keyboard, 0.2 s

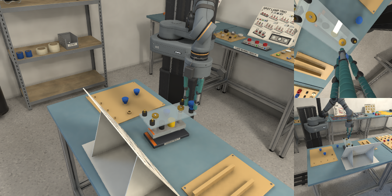R 196 517 781, 0 100 -1, -35 1 94, 33. Base. Camera 678, 1 54 84, 100 -2 0

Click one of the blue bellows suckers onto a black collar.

> f1 x8
